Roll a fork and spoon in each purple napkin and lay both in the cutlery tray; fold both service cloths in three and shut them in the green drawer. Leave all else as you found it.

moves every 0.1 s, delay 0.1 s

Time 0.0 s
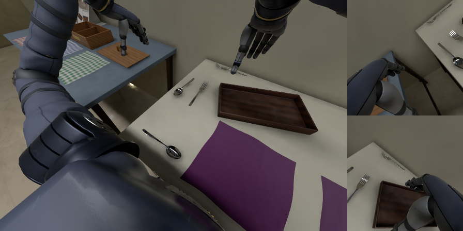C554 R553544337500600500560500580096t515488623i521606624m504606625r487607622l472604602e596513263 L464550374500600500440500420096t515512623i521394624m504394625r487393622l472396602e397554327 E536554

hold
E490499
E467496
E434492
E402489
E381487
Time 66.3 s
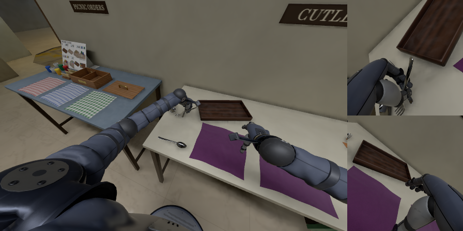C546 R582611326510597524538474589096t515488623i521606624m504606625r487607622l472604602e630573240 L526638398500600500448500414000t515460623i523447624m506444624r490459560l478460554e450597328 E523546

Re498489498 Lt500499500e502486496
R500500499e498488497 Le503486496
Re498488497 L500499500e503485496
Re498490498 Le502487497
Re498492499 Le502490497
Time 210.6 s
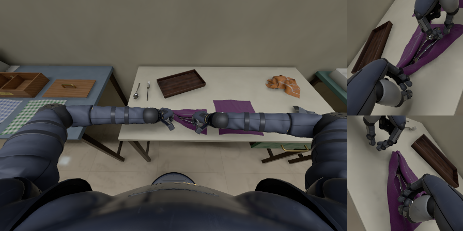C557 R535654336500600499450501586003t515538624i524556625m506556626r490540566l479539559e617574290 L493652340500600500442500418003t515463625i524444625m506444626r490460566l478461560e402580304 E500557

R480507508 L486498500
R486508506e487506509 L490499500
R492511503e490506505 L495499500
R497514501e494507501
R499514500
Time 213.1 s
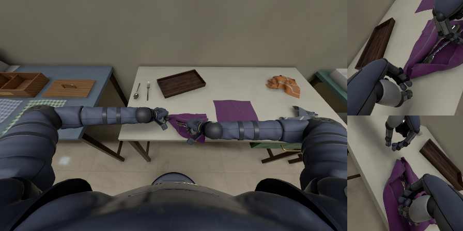C557 R529654324500600500450500587003t515538624i523555625m506555625r490540566l479539559e617579288 L486651340500600500442500418003t515463625i524444625m506444626r490460566l478461560e398578301 E500557

R518498503m500501500e512490490
R503500500
R499500500
hold
R502502498 L511500498
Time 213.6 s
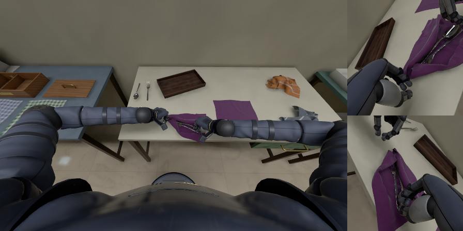C557 R539652326500600500450500586003t515537624i523555625m506556625r490540566l479539559e623573283 L486651340500600500442500418003t515463625i524444625m506444626r490460566l478461560e398578301 E500557

R507505494 L530500495e522508512
R510508491 L541501493e532511516
R510509492 L542501493e533512514
R507510494 L537502494e531513510
R503510496 L530503495e527510508
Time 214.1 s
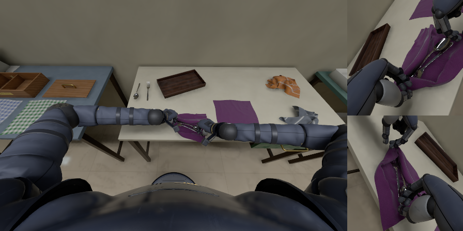C557 R542655323500600500450500587003t515537624i523555625m506556625r490540566l479539559e625573280 L501652337500600500442500418003t515463625i524444625m506444626r490460566l478461560e409582307 E500557

R501512498 L523504496
R500514499 L517504497
R500515499 L511506498
R500513500 L506510499
R500509500 L503515500
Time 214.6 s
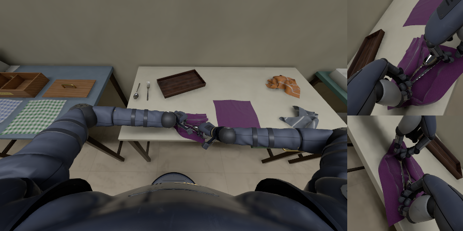C557 R543662322500600500450500587003t515537624i523555625m506556625r490540566l479539559e624577278 L514654335500600500442500418003t515463625i524444625m506444626r490460566l478461560e421587309 E500557

L502518500
L502517500
L501514500
Ri501502500 L500509501
L500504500
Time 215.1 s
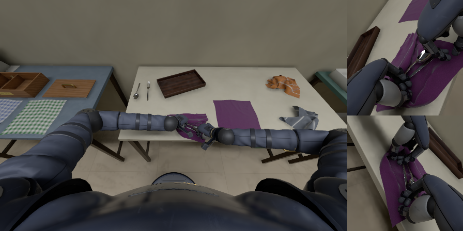C557 R543664322500600500450500586003t515537624i523555625m506556625r490540566l479539559e624578278 L515663336500600500442500418003t515463625i524444625m506444626r490460566l478461560e423591307 E500557

L498501500m500499500
Rt500501501 L496501500e496497501
Ri500501501 L492501500e493496500
L487500500e488496498
Rt501500500i500499500 L483500500
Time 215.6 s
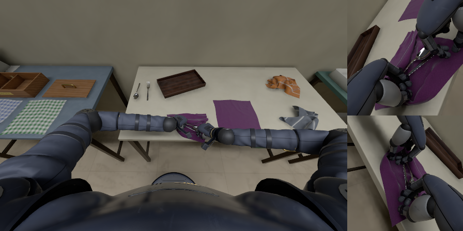C557 R543664322500600500450500586003t515538625i524557625m506556625r490540566l479539559e623578279 L513664336500600500442500418003t515463625i524444625m506444625r490460566l478461560e422591307 E500557

L481500500
L481500500
L481500500
L481500499
L481500498
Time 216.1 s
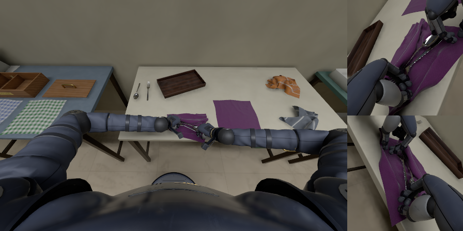C557 R543664322500600500450500587003t515538625i524556625m506556625r490540566l479539559e624578279 L503664335500600500442500418004t515463625i524444625m506444626r490460566l478461560e413589304 E500557

Rt501499499 L480500497e482493494
L479500495e481493493
L479500494e481494491
L480500494e482495490
Rt499500500 L482500495e485496491
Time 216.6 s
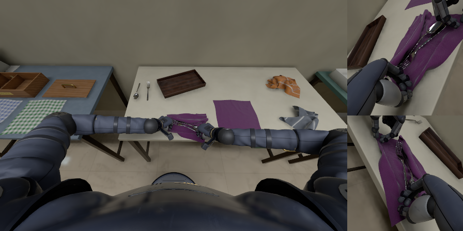C557 R543664322500600500450500586003t516537624i524555625m506556625r490540566l479539559e624578278 L492664333500600500442500418004t515463624i524444625m506444626r490460566l478461560e403586300 E500557

L486500496e488496493
Ri500501500 L489497498e490494496
L493491500e492492499
Rt500500501 L495483502e493489501
L497475503e492484503
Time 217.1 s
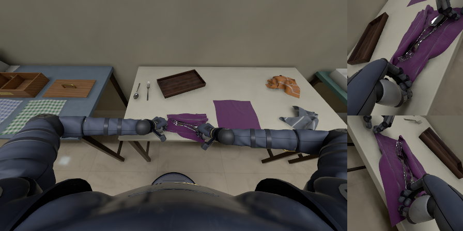C557 R543664322500600500450500587003t515537624i524555625m506556625r490540566l479539559e624578278 L484662332500600500442500418004t515463624i524444625m506444626r490460566l478461560e396583297 E500557

Ri499501501 L498478503
L499489502
Ri500500501
Ri501500500
Ri501501500
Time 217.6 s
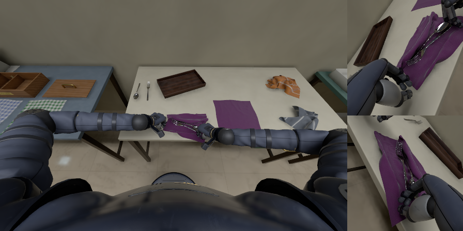C557 R543664322500600500450500586002t515538625i523555626m506556625r490540566l479539559e624578278 L483654333500600500442500418004t515463624i524444625m506444626r490460566l478461560e394578298 E500557

L505502505
L513504515
L517505521
L517506521
L514507517
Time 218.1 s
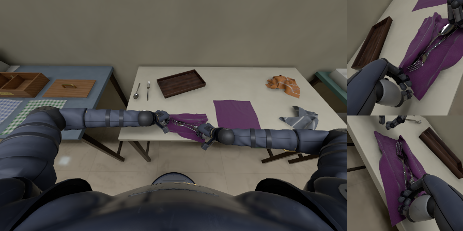C557 R543664322500600500450500587002t515538625i524555625m506556625r490540566l479539559e624578278 L489656339500600500442500418004t515463624i524444625m506444626r490460566l478461560e399580302 E500557

R500501499 L509508511
Ri500501500 L505511505
L503514502
Rt500499500 L502515500
L501513500e504505500
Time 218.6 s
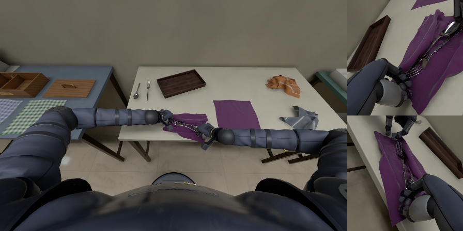C557 R543664322500600500450500587003t515538624i524556625m506556625r490540566l479539559e624578278 L493662343500600500442500418004t515463624i524444625m506444626r490460566l478461560e406583304 E500557

R500501500500498500500 L499509497500498500500
R501501500500495500500 L497503493500494500500
R501500500500492500500t500499500 L495501487500492500500
R500500500500491500500 L494501483500492500500
R500501500500492500500 L494501482500491500500
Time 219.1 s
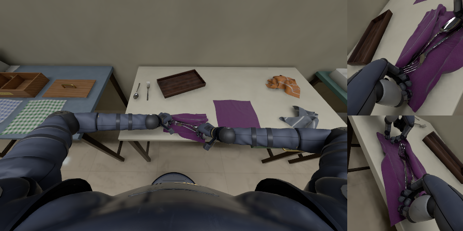C557 R543664322500600500442500582003t515537624i524556625m506556625r490540566l479539559e624577279 L491664340500600500450500414003t515462624i524444625m506444625r490460566l478461560e405587302 E500557

R501501500500492500500 L495501483500491500500
R500501500500491500500 L496501483500492500500
R500501500500491500500 L497501483500492500500
R500501500500492500500 L497501483499491500500t501500500m501500500e500507494
R501501500500492500500 L498501481499491500500
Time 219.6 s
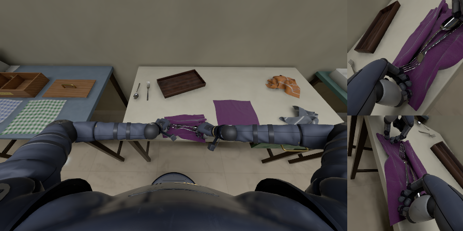C557 R543664322500600500430500571004t515537624i524556625m506556625r490540566l479539559e624573281 L489664330500600500464500407003t515462624i524444625m506444625r490460566l478461560e403592296 E500557

R500501500499491500500 L499501482500492500500
R500501500499491500500i500499500 L499501485500492500500t500501500
R500498500500494500500t499500500 L499498490
R500493500500499500500e501492502 L498492495500502501500m499500500
R500485500500502500500e503490500 L497483500500507501500
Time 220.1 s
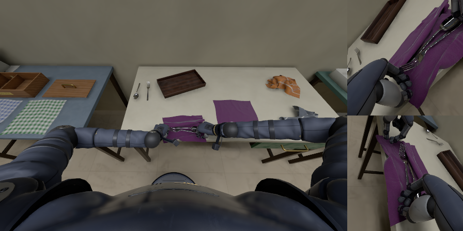C557 R543664322500600500421500561003t515537624i524555625m506556625r490540566l479539559e623569284 L488664322500600500475500403003t515462624i524444625m507444625r490460566l478461560e403596293 E500557

R500478500500503500500t501500500e505487498 L497475502500508500500
R499481499500503500500t501500500i500501500 L497478502500507500500
R500491499 L499489501
R500498500
hold
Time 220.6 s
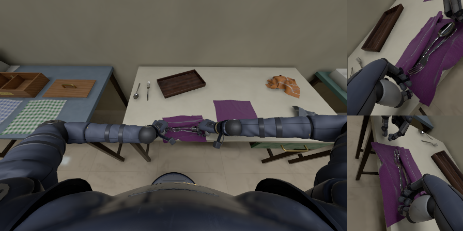C557 R543656321500600500424500564003t515537624i524556625m506556625r490540566l479539559e626564284 L487655323500600500465500406003t515463624i524444625m506444625r490460566l478461560e399590295 E500557

hold
hold
B499500500
B492500500
B479500500
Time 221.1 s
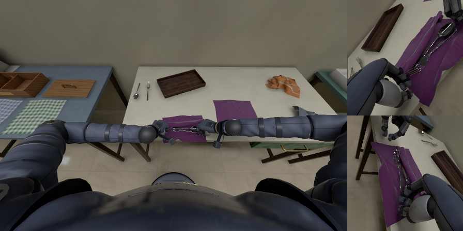C557 R543656321500600500424500564003t515538624i524556625m506556625r490540566l479539559e625564284 L487655323500600500465500406003t515463624i524444625m506444625r490460566l478461560e399590295 E500557

B464500499
B453500499
B446500499
B444500499
B447500499
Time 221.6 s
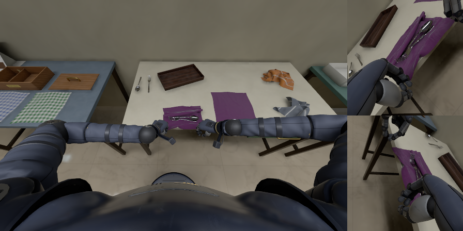C557 R543656322500600500423500564003t515538624i524556625m506556625r490540566l479539559e625564288 L487655324500600500465500406003t515463624i524444625m506444625r490460566l478461560e399590299 E500557

B455500499
B466500499
B480500499
hold
hold
